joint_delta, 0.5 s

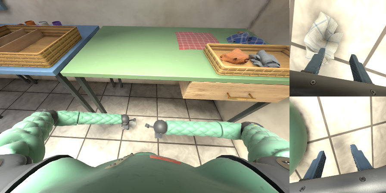R joints 33 44 -88 132 25 -88 0, 384 -98 322, 17 0 -98, 98 -5 17, 56. L joints 45 42 -103 99 37 -57 -8, 510 179 111, 8 -1 -100, -100 -5 -8, 55. Torso joints 366. Base. Head 0 52. Camera 132 0 1118, 61 0 -79, 0 -100 0

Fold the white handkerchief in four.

R500500500501500499500500 L472495543483513479634497 T499 B500500500 E501500
